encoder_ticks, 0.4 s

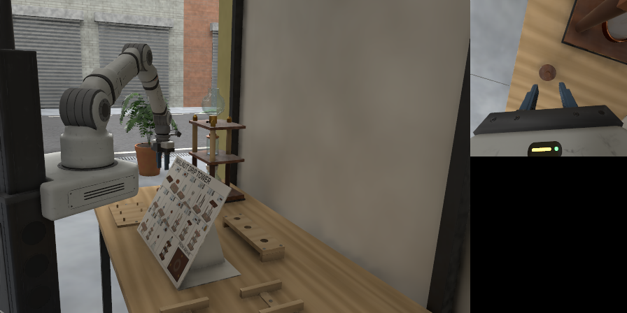R joints -27 62 77 0 41 30, 629 290 845, -1 -1 -100, -5 -100 1, 42. Torso joints 599. Base. Camera -578 -984 1293, 79 57 -22, 59 -81 3
1740,2752,2929,2045,2517,2393,42,599,0,0,2048

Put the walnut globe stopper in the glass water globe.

1741,2818,2901,2045,2477,2393,42,599,0,0,2048
